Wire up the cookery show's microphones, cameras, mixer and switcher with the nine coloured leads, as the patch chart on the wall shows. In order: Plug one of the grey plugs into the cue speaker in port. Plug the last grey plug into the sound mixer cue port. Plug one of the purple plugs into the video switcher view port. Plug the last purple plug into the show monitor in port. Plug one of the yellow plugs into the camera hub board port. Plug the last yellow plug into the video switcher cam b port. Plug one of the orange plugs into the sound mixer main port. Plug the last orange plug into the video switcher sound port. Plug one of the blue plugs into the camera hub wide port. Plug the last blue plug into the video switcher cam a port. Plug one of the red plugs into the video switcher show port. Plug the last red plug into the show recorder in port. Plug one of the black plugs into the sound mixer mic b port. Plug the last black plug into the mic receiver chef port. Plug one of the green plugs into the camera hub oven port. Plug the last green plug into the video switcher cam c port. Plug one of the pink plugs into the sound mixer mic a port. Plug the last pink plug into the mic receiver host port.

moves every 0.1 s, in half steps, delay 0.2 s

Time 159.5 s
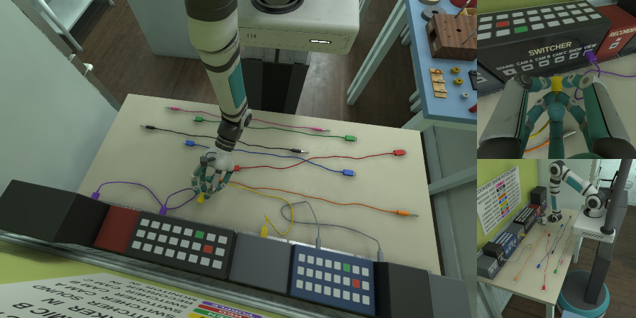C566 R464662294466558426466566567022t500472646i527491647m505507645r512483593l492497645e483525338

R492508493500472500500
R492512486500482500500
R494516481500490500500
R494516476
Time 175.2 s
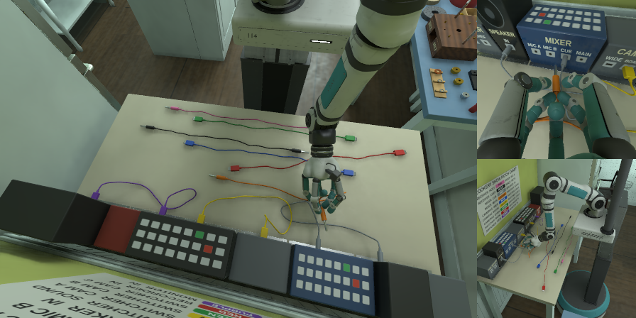C566 R548663282497557418443567548023t500472646i527491647m506506644r512483593l492497643e549525334

R472514483501516502500
R483516477
R490516478
R496512484
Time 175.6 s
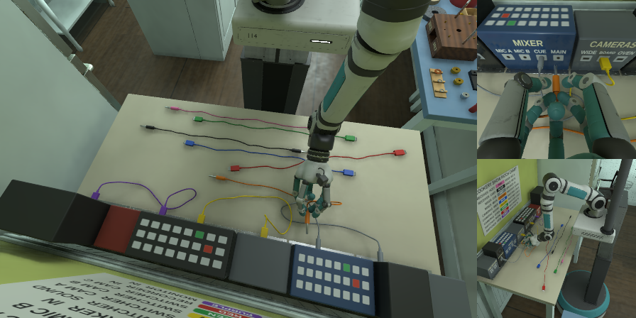C566 R540666278484558420452566558023t500472646i527491647m506506644r512483593l492497643e548528332

R497506490
hold
hold
R498498501
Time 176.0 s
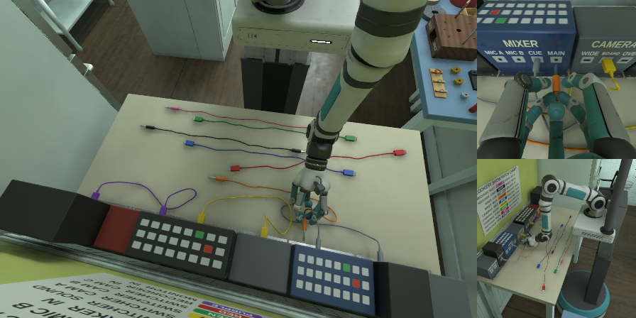C566 R539668275484558420451566558023t500472646i527491647m506506644r512483593l492497643e547530331

hold
hold
R499498503
hold
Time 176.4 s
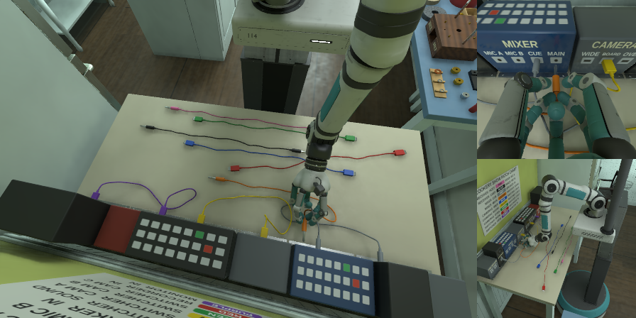C566 R539668275484558420451566557023t500472646i527491647m506506644r512483593l492497643e547530331

hold
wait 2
R497500499497502499500
R498500496497504499500
R500502491498506501500
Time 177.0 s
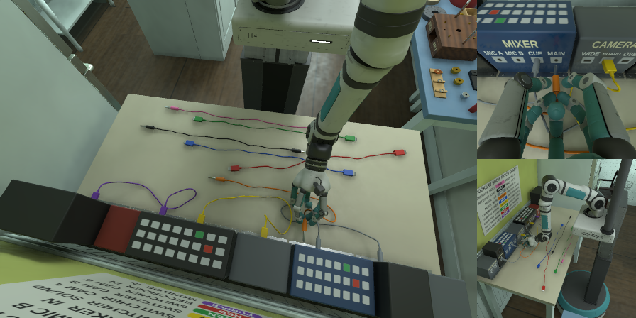C566 R539668275484557420452566557023t500472646i527491647m506506644r512483593l492497643e547531331

R499502487498506501500
R498502488
R496498489498502501500
R494498489
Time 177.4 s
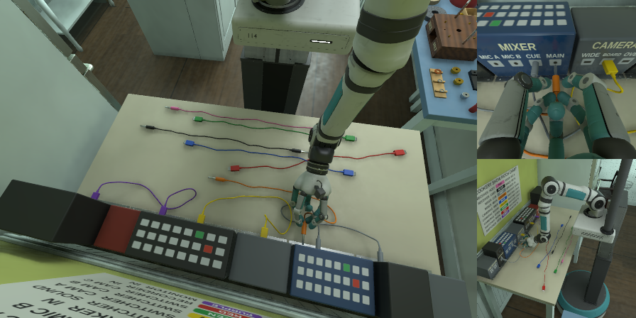C566 R539669272481557420454567558023t500472646i527491647m506506644r512483593l492497643e548532330

R495498491
R497498495
R498498496
hold
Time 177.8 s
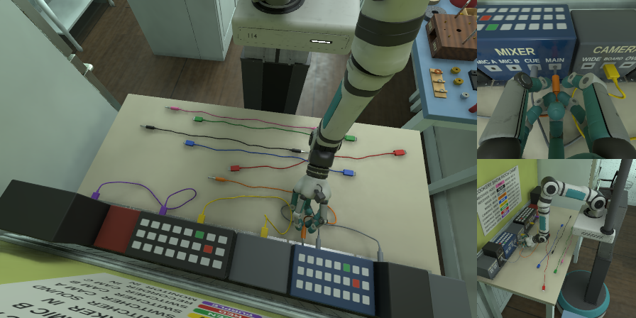C566 R538669269480556420454567558023t500472646i527491647m506506644r512483593l492497643e547533330

hold
hold
R497496499
R497496495
R495496487
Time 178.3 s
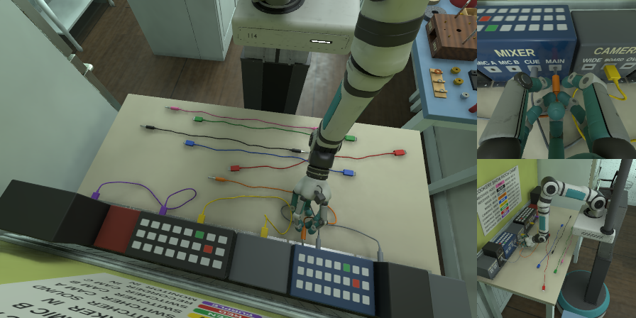C566 R538669269480556420454567558023t500472646i527491647m506506644r512483593l492497643e547533330

R494496481
R494494476
R493496474
R492494473
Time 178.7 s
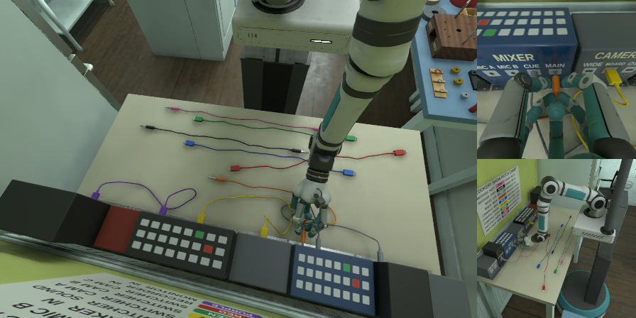C566 R538669266480557420454566559023t500472646i527491647m505508645r512483593l491499643e546533329

R492494470l512502493
R492496470l512502494
R493498472
R497500486
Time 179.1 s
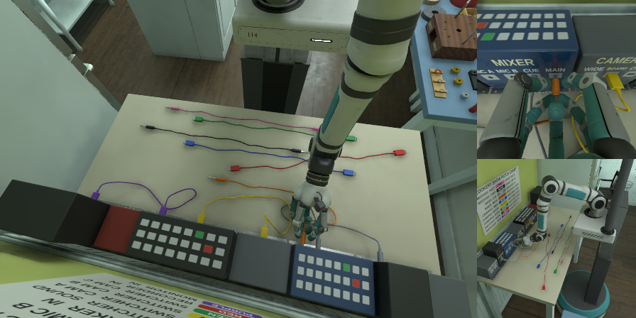C566 R537668263480557420453566559023t500472646i527491647m503509644r512483593l489500644e544532329

R497498495
R498500501
R499500507
R500500509
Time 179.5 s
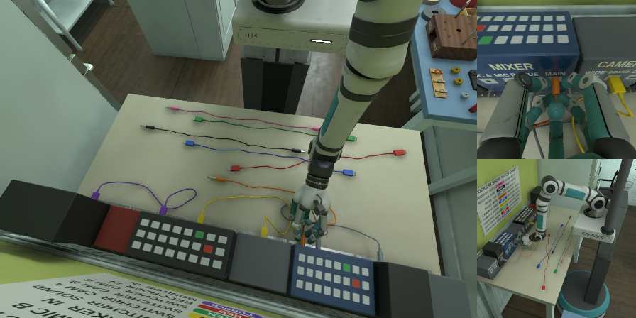C566 R537669263480556420454566559023t500472646i527491647m504508644r512483593l490499644e544533329

R500500509
hold
Rl509505494
hold
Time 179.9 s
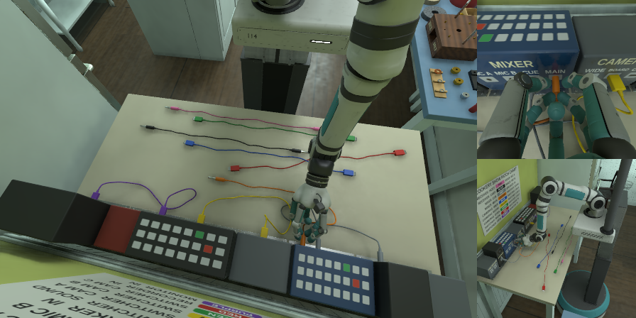C566 R537669263480556420454567558022t500472646i527491647m506506644r512483593l492497644e545533329

hold
Rm504506500l493498500
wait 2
Rm502503501l496499501
Rm499500502l501501502
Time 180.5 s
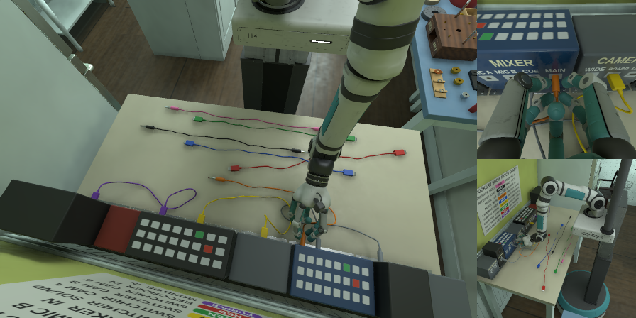C566 R537669264480556420454567558026t500472646i527491647m509511644r512483593l486495644e545533329

Rm497497501l505502500
Rm497497501l505502500
Rm498498501l502501501
hold
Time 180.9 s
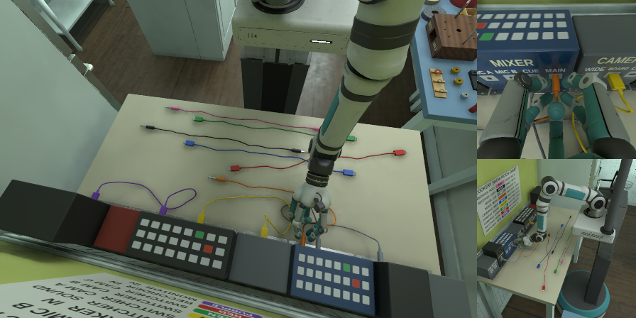C566 R537669264480556420454567558025t500472646i527491647m508510646r512483593l488496645e545533329

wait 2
R498490505
R499482510
R497474515499504498500
R495468519499510498500
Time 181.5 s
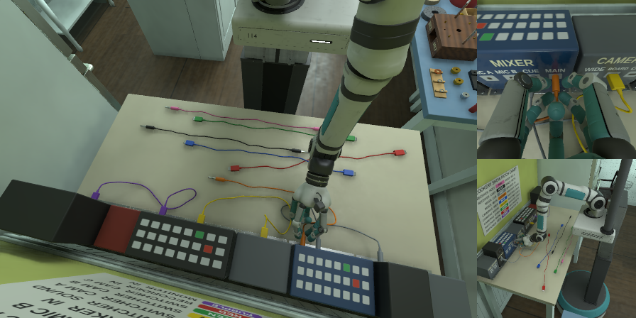C566 R537667265480556420454567558025t500472646i527491647m507509647r512483593l488496646e545531330

R487472526500518500500
R479480528500526500500
R471488530500532500500
R467492532500536500500
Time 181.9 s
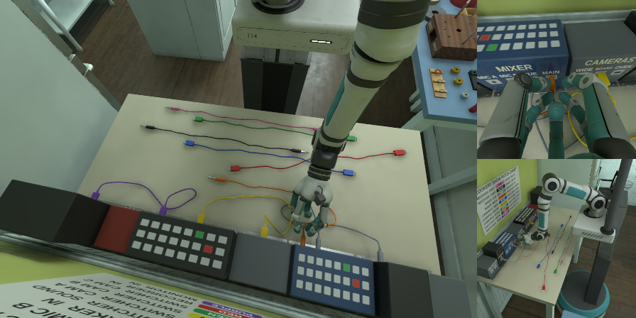C566 R535663269472556422460567562024t500472646i527491647m507509647r512483593l488496646e548526333

R466494533502538499500
R466494533502538499500
R466494533500538500500
R466496533500538500500
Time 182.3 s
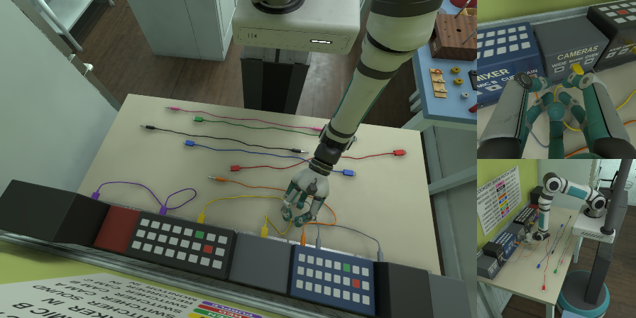C566 R528661275454557432478567571024t500472646i527491647m507509647r512483593l488496646e550525334

R465496531500540500500
R465496531501538502500
R465498531501538502500
R465500531502538499500
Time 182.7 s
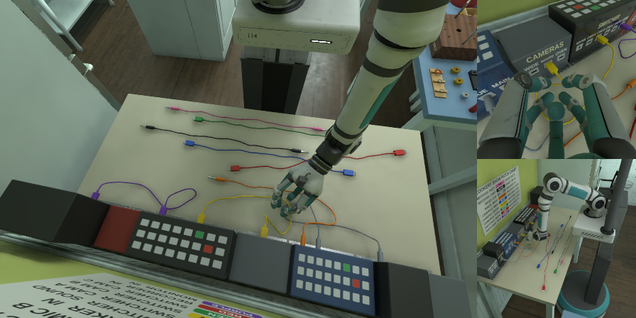C566 R520661282437557448499567574024t500472646i527491647m507509647r512483593l488496646e551525335

R464502529502538499500
R463504532500538500500
R465506531500538500500
R464504529500538500500
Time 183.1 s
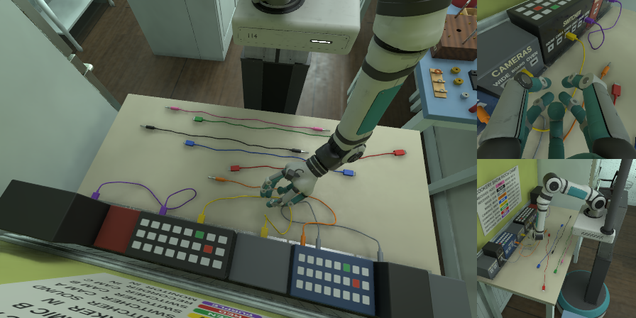C566 R512661289425558468520566572024t500472646i527491647m507509647r512483593l488496646e549527333

R462506530500538500500
R463506532500538500500
R463506532500538500500
R464506529500538500500
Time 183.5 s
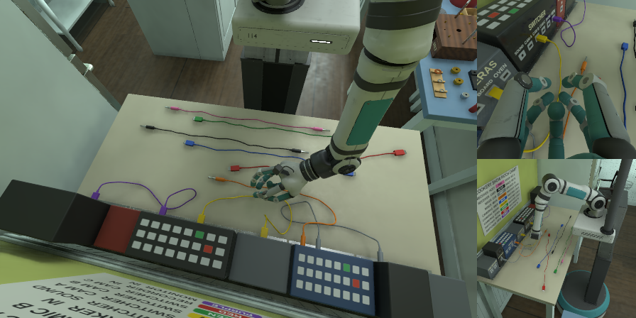C566 R504663296419558490539566564024t500472646i527491647m507509647r512483593l488496646e545529330

R463512528501534502500
R463518525500526500500
R467526518500518500500
R471532514500510500500
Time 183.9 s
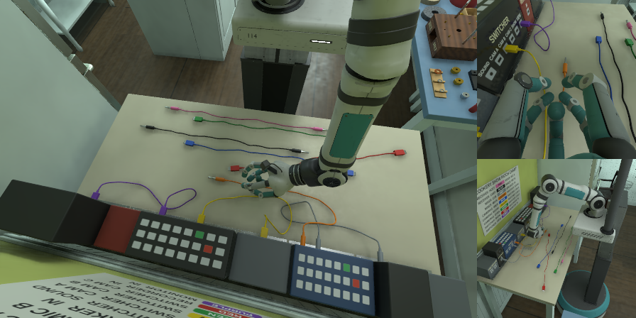C566 R497665303419557512554567551024t500472646i527491647m507509647r512483593l488496646e539533327

R479530507500504500500
R485524506
R493512504
hold
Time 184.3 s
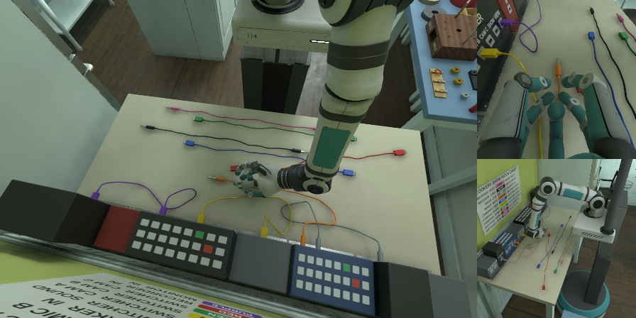C566 R491672305420557517558566548024t500472646i527491647m507509647r512483593l488496646e536539325

R498498501
hold
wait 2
R489500506
R476502511
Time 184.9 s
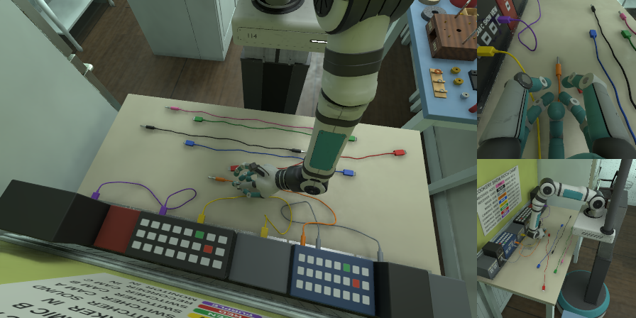C566 R491673305420557517558566548024t500472646i527491647m507509647r512483593l488496646e535540325

R460504515
R452508517
R452516517500498500500
R460522515
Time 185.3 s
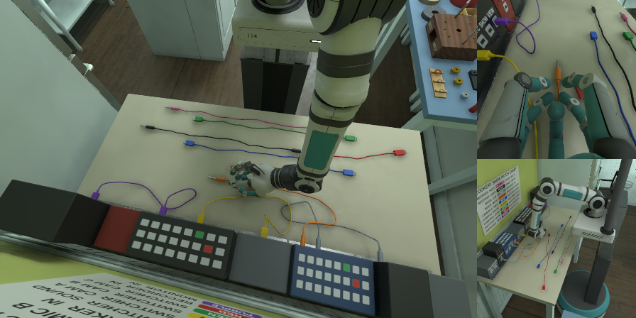C566 R485674307420557517558566548024t500472646i527491647m507509647r512483593l488496646e530540324

R474526510
R487524505
R495516503
R497508504
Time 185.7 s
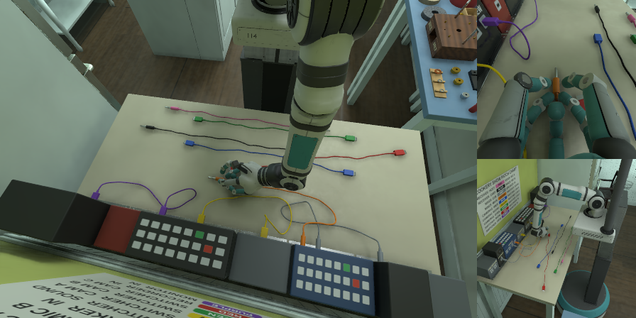C566 R478679309420557517557566548024t500472646i527491647m507509647r512483593l488496646e526544322

Rm500501500
Rm499503500l499501501
Rm499505500l498502502
Rm498506501l498503502
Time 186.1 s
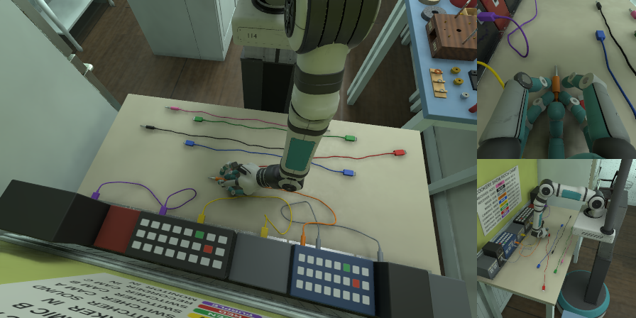C566 R477681309420557517557566548024t500472646i527491647m508508646r512483592l489495646e526545322

Rm498507501l497504502
Rm493497498l506506497
Rm490490491l513506491
Rl512506492
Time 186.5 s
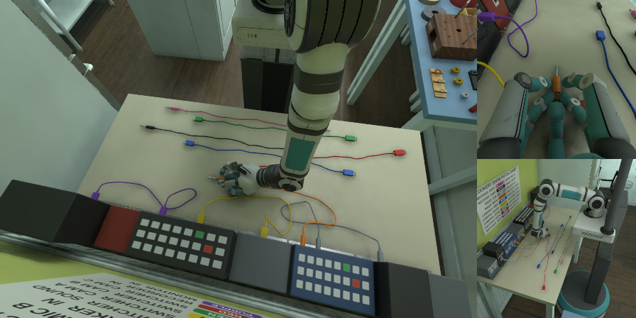C566 R477680309420557516557566548025t500472646i527491647m507510646r512483592l490496647e526545322

Rm492492493l510505493
Rm491494494l509506494
hold
hold
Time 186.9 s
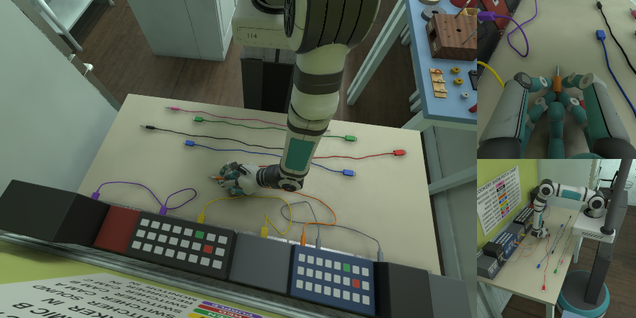C566 R477681309420558516558566548023t500472646i527491647m506507644r512483592l493496645e526545322

hold
hold
hold
R499494503
R499484503
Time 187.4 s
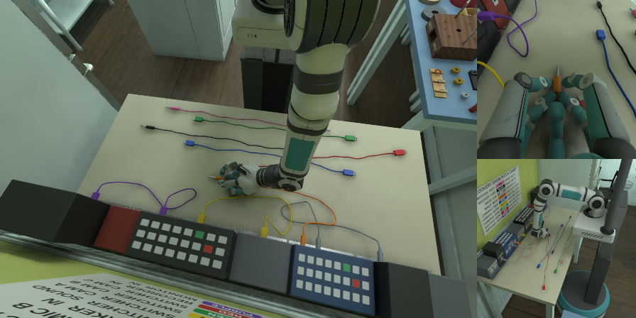C566 R477681309420558516558566548023t500472646i527491647m506507645r512483592l493497646e526545322

R498468501500498500500
R498456501500494500500
R502452499500488500500
R504456498500480500500
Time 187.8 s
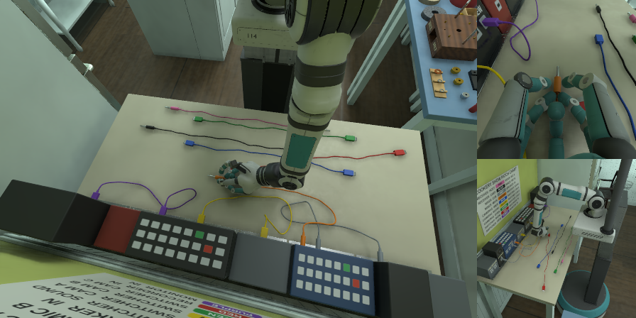C566 R477674309420558514556566550023t500472646i527491647m506508645r512483593l493497646e526540323

R504466495498472501500
R505476493498466501500
R505480493500462500500
R504480491500460500500
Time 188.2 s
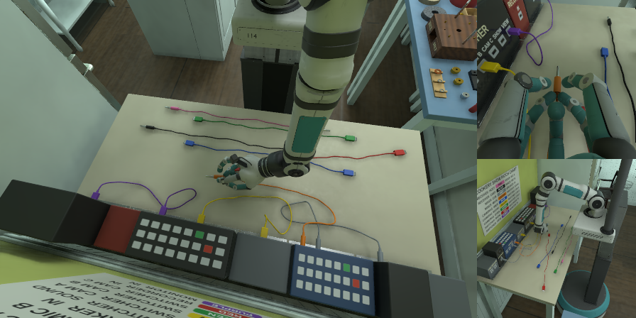C566 R479668307418558499546566559023t500472646i527491647m506508645r512483593l493497646e528531326

R505482493500462500500
R505482493500462500500
R505482493500462500500
R504482491498462501500
